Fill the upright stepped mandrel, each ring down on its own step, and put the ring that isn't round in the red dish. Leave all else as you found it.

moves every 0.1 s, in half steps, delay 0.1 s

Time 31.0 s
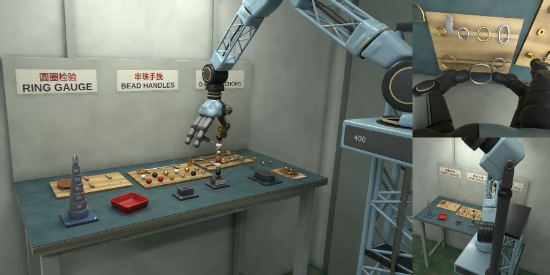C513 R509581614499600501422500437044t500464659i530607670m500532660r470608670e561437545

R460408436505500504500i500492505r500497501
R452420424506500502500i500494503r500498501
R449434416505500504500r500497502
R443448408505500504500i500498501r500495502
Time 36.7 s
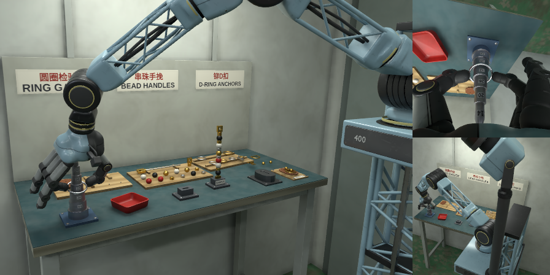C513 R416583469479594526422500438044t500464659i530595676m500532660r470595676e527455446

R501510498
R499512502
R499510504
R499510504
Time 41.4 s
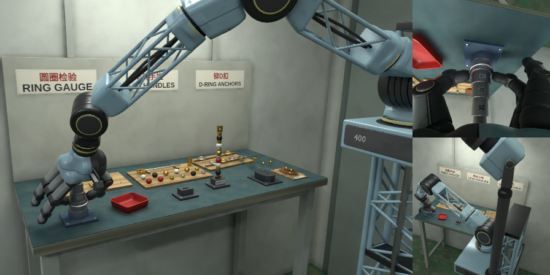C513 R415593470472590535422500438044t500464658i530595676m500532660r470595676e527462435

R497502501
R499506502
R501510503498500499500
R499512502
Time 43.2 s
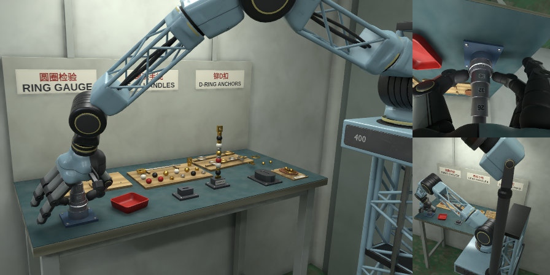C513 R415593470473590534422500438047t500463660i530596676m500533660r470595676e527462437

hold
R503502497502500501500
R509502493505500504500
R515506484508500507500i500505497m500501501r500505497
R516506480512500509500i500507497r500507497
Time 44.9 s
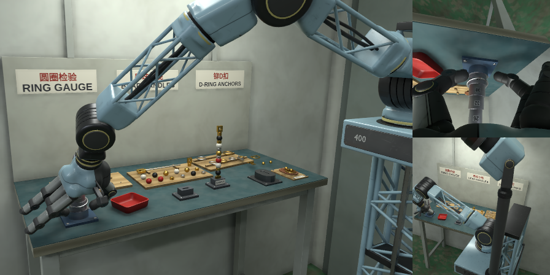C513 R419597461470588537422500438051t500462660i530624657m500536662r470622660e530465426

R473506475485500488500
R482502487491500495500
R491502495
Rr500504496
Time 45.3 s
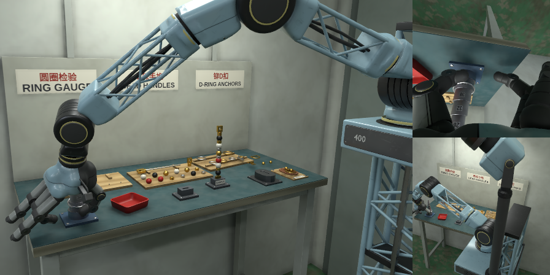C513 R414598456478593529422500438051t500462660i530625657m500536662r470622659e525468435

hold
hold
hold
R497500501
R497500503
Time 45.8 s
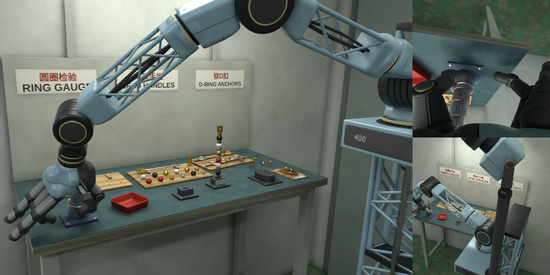C513 R414598456477593528422500438051t500462660i530625657m500536662r470622659e525468435

R497500503
R499498504
R499498504
R499496502
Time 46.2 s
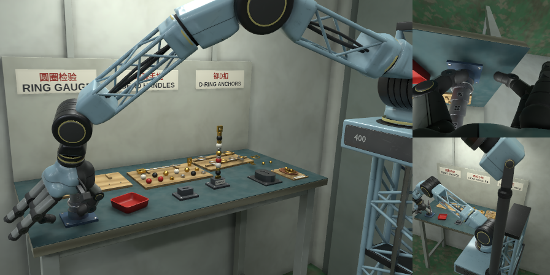C513 R413598456477593528422500438051t500462660i530625657m500536662r470622659e524469436

R500494500
R500494500
R500496500
R501502496
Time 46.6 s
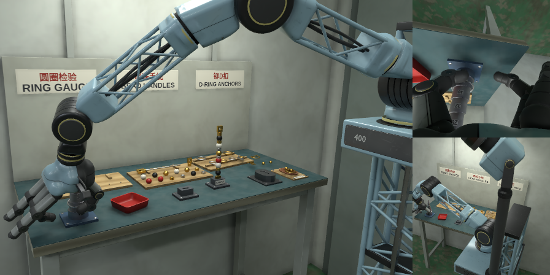C513 R413597456477593528422500438051t500462660i530625657m500536662r470622659e525468436

R504504495
R505504493
R503502497
hold
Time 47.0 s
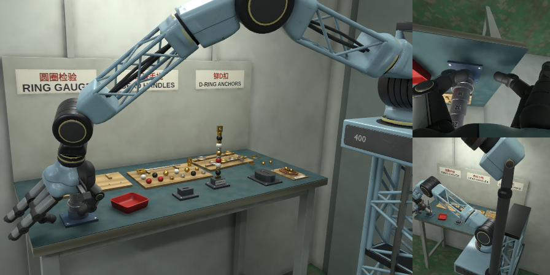C513 R413598455477593528422500438051t500462660i530625657m500536662r470622659e525468435

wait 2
R498502499
R496502500
R492504503
R493500506
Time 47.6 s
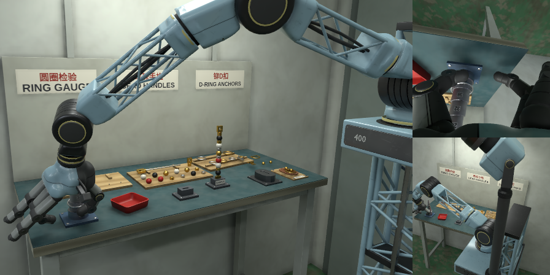C513 R413598455477593528422500438051t500462660i530625657m500536662r470622659e525469435

R496498505
R499494504
R499494504
hold
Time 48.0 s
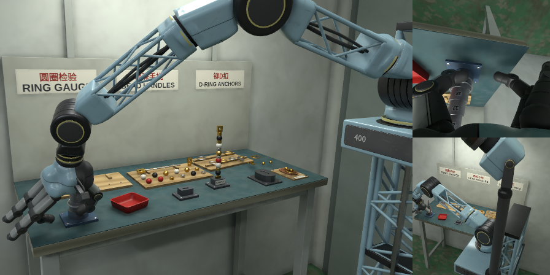C513 R412598456477593528422500438051t500462660i530625657m500536662r470622659e524469436

R499498502
hold
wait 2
R500502500
R501504496
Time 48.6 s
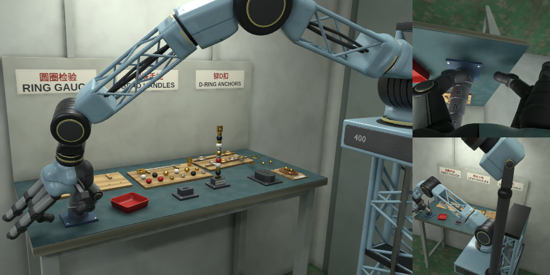C513 R412598456477593528422500438051t500462660i530625657m500536662r470622659e524469436

R502506494
R505504491
R505498491
R505492493
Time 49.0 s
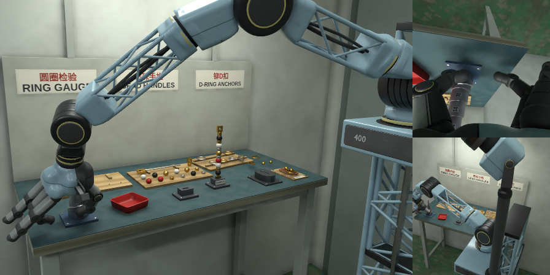C513 R413599455477593528422500438051t500462660i530625657m500536662r470622659e524469436

R501486496
R501484498
hold
R500494500
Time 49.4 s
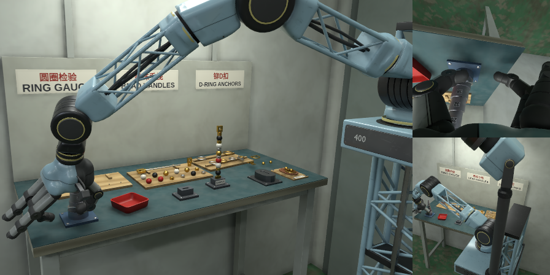C513 R413596455477593528422500438051t500462660i530625657m500536662r470622659e525468435

hold
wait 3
R502496501
R503492503
R504488506
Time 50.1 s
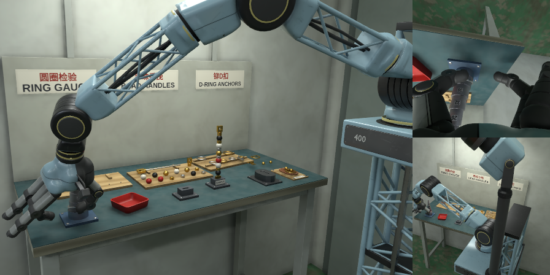C513 R413595455477593528422500438051t500462660i530625657m500536662r470622659e525467435

R501490509
R498494510
R496500509
R498506506
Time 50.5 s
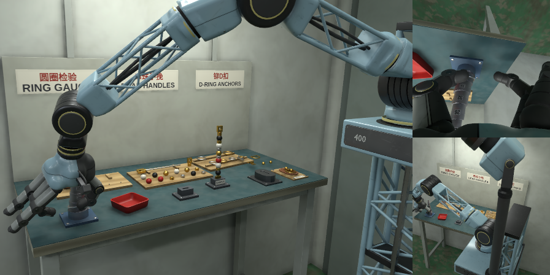C513 R413594456477593528422500438051t500462660i530625657m500536662r470622659e526465436

R499512502
R500514500
R500512500
R500508500
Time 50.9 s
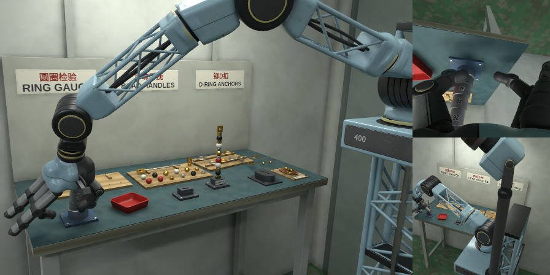C513 R413596457477593528422500438051t500462660i530625657m500536662r470622659e525467436

hold
hold
hold
R500480500
R500456500
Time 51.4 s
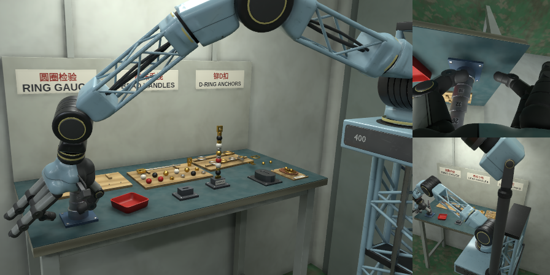C513 R413597457477593528422500438051t500462660i530625657m500536662r470622659e525468436

R500424500
R502406501
R500390500
R501384503
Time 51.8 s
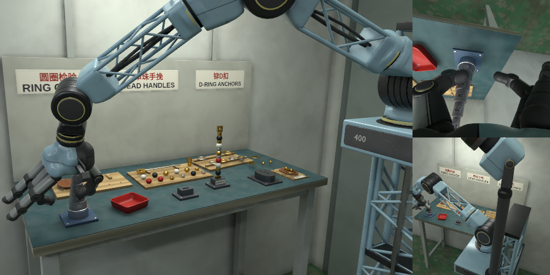C513 R413584457477593528422499438051t500462660i530625657m500536662r470622659e528459437

R506382511
R516390525499500497500
R533412553
R549440579499500497500
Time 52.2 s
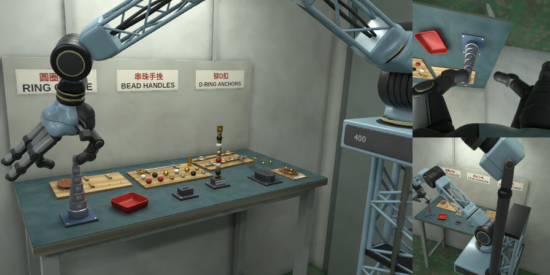C513 R414561459477593528422499438051t500462660i530625657m500536662r470622659e534446441

R560470594499500497500
R565490598497500497500e530444544
R566506600495500496500
R564514602495500496500
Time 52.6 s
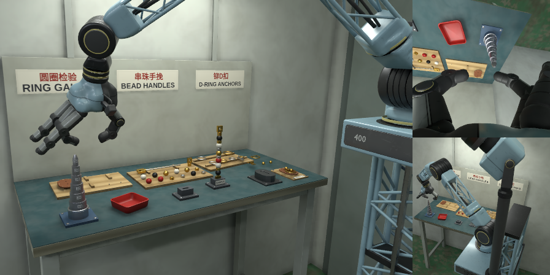C513 R426553476478594527422500437051t500462660i530625657m500536662r470622659e542432449

R564518602496500494500
R565520600494500493500
R565520600494502493500
R565520600493502495500
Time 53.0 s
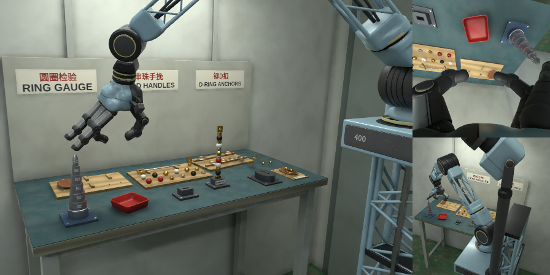C513 R439556496481595523422500437051t500462660i530625657m500536662r470622659e545425461

R563520599495500496500
R565520600496500494500
R565520600496500494500
R565520600493500495500
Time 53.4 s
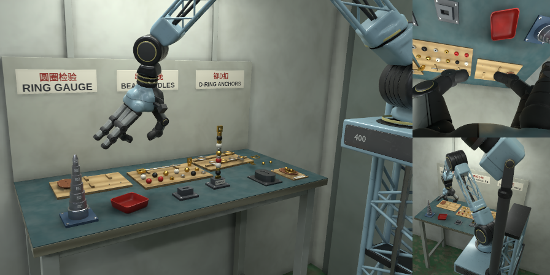C513 R452561516484597520422500437051t500462660i530625657m500536662r470622659e548421475

R565520600493500495500
R564520602493502495500
R563520599495500496500
R565520600495500496500
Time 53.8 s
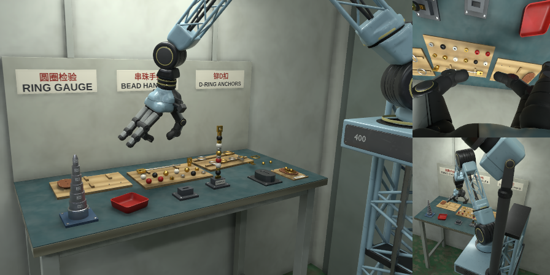C513 R465565536487598516422500437051t500462660i530625657m500536662r470622659e551419490

R565520600495500496500
R564520602493502495500e512508569
R565522600493500495500e514510570
R565520600495500496500e515512572
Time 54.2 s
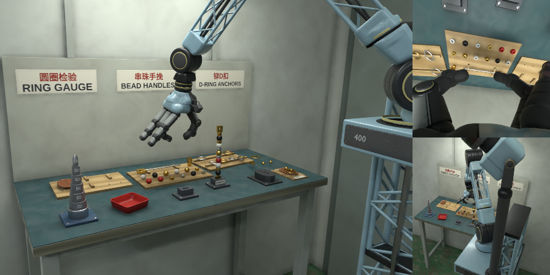C513 R478569556490599512422500437051t500462660i530625657m500536662r470622659e554419505

R565522600496500494500e518514576
R565522600496500494500e518518576
R563522599493500495500e519520574
R564518602495500496500e521520572
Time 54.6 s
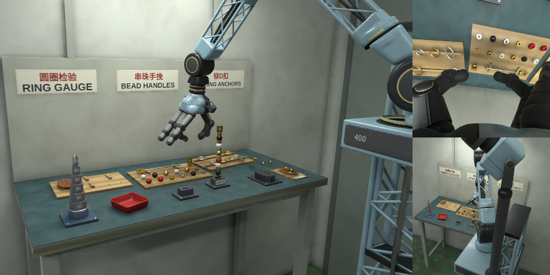C513 R491574576494599508422500437051t500462660i530625657m500536662r470622659e558422519

R565520600495500496500e521524572
R563522599495500496500
R563522599495502496500
R565522600495502496500
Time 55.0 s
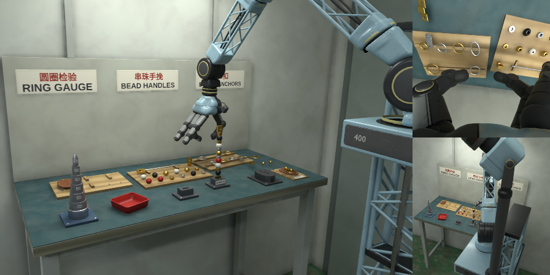C513 R504578596497600504422500437051t500462660i530625657m500536662r470622659e563426534

R565524600495500496500
R563526599
R559530591499500497500
R553532580
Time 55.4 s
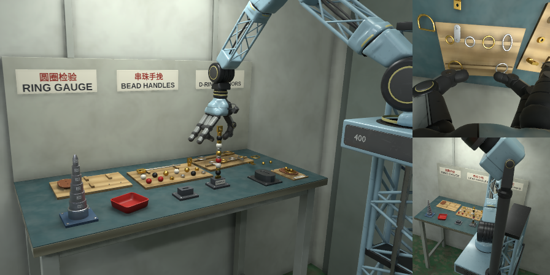C513 R517583616499600501422500437051t500462660i530625657m500536662r470622659e568433548

R542536563
R531536548500500500500
R517530528
R508522514
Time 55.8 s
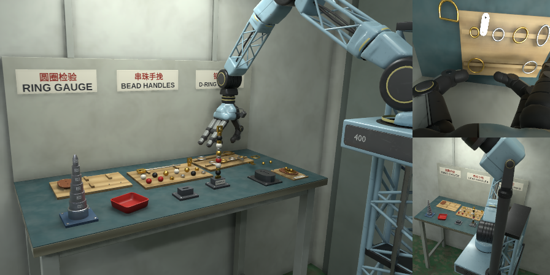C513 R526590630500600500422500437051t500462660i530625657m500536662r470622659e571441559

R503512503
hold
hold
hold
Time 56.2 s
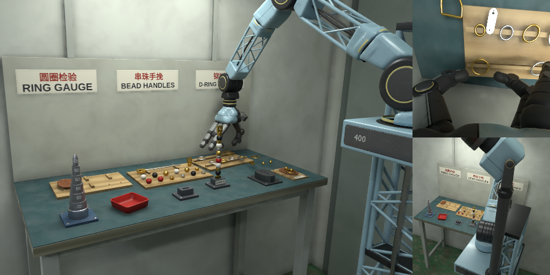C513 R527593632500600500422500437051t500462660i530625657m500536662r470622659e571443561

hold
hold
R500512500
R502524501
R502532501
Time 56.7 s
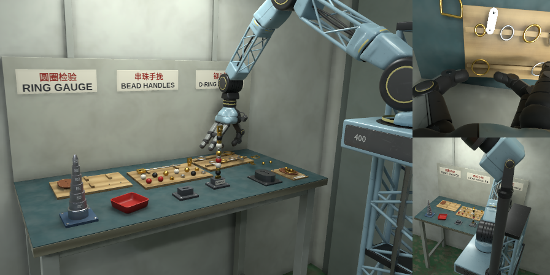C513 R527594632500600500422500437051t500462660i530625657m500536662r470622659e571444561

R501530503
R502524501
R502516501
hold
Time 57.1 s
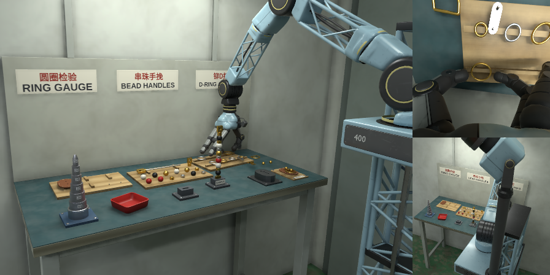C513 R528600632500600500422500437051t500462660i530625657m500536662r470622659e570447563

R500502500
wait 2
R501502498t500503498m500496498r500503497
R499504497t500505498m500495498
hold
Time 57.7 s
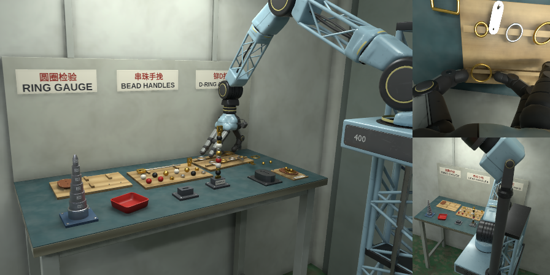C513 R528601632500600500422500437050t500462660i530625657m500535662r470622660e570448563

R500502500m500497499r500503497
Rm500495500
Rm500495500
Rt500504500m500495500
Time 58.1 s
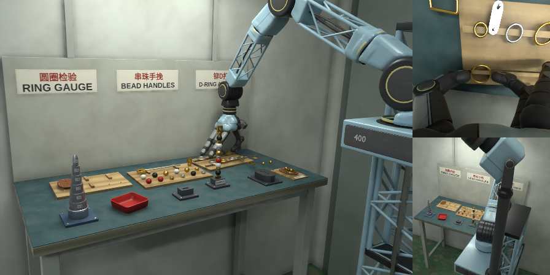C513 R528601632500600500422500437040t500467658i530625657m500530660r470621660e569449563

Rt500503499m500499499
Rt500504499i500495504m500498499r500501499
Ri500493506r500499501
Ri500493506m500497499r500498501
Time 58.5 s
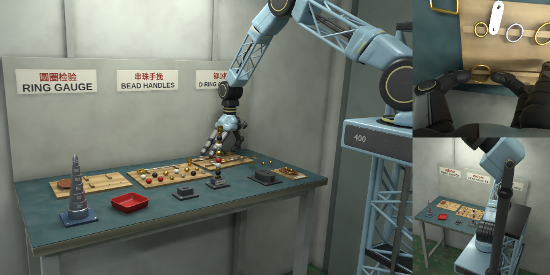C513 R528601632500600500422500437039t500467658i530624658m500529660r470620661e569448563

Ri500492506r500498501
hold
Ri500495503r500495504
Ri500496503r500494504
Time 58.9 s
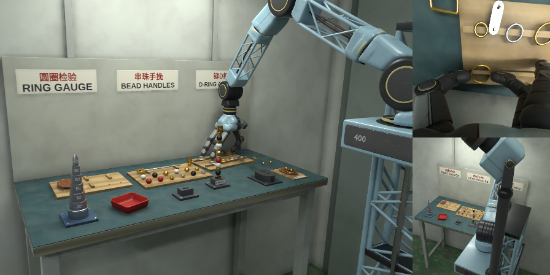C513 R528601632500600500422500437039t500467658i530615665m500529660r470617663e569448563

hold
hold
R498480499i500498501m500496499r500498502
R497458497i500497502r500497502
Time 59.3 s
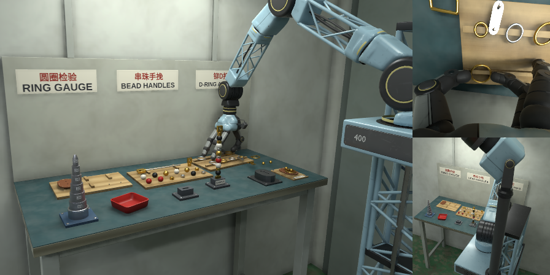C513 R528601632500600500422500437039t500467658i530611668m500529660r470611667e569448563

R495428492i500497502r500496503
R493410484i500497502r500497502
R482396474i500497502m500496498r500497501e509434450
R474396462502500501500e504434439
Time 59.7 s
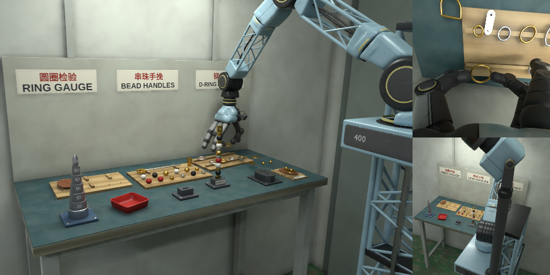C513 R527589630500600500422500437038t500468658i530608670m500529660r470608670e572440559

R461402444
R456412436502500501500
R450424425501500503500
R443436418501500503500
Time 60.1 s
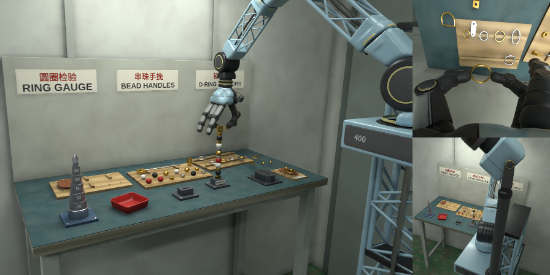C513 R520569621499600502422500437038t500468658i530606671m500529660r470605670e572427546

R440448411502500501500
R437458407502500501500
R436468405502500501500
R436474405501500503500
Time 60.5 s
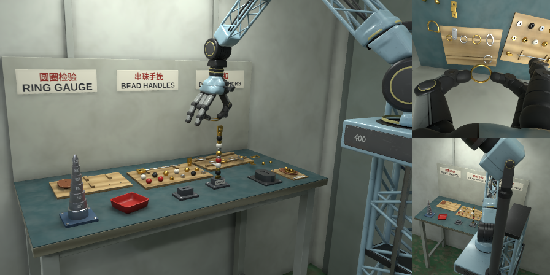C513 R508558603497600504422500438038t500468658i530606671m500529660r470605670e571419532

R435482402503500503500
R433486401
R433490401
R433494401501500503500
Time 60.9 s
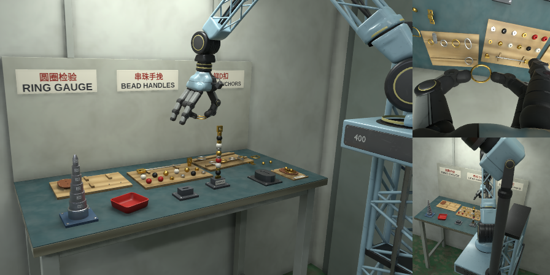C513 R494554584495600506422500438038t500468658i530606671m500529660r470605670e568415520

R433494401503500503500
R433494401
R433492401503498503500
R434494404
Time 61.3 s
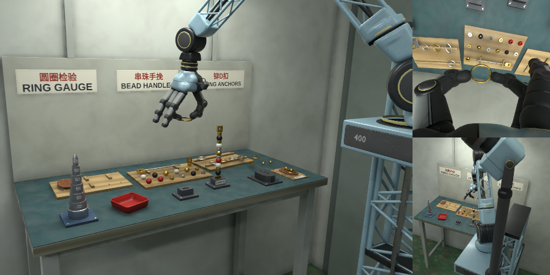C513 R481553564494600507422500438038t500468658i530606671m500529660r470605670e563414510

R435492402503500503500
R433494401503500503500
R434496400503500503500
R435494402
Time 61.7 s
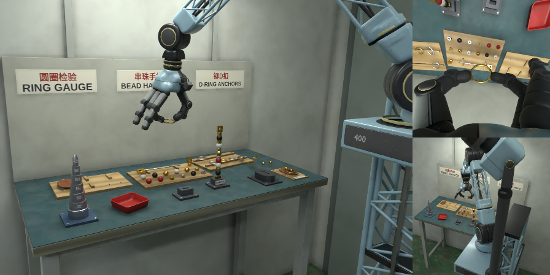C513 R467551545492599510422500438038t500468658i530606671m500529660r470605670e558415499

R435494402503500503500
R432494403
R433494401503500503500e468520438
R433494401503500503500e468524438
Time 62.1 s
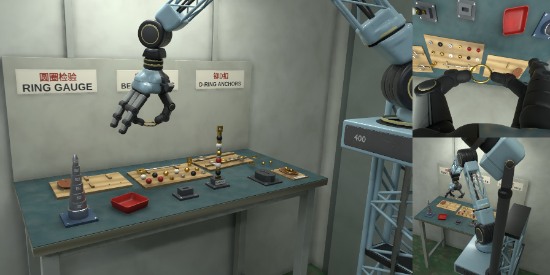C513 R454550525491599511422500438038t500468658i530606671m500529660r470605670e552418489

R434496400503500503500e469526441
R435498402503500503500e469530447
R434498404503498503500e468532449
R433500401503498503500e466538448
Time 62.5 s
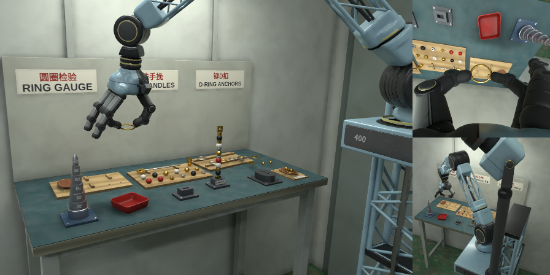C513 R440549505489598514422500438038t500468658i530606671m500529660r470605670e546423477

R433502401503500503500e464542450
R434508404
R438512410501500503500
R443516418
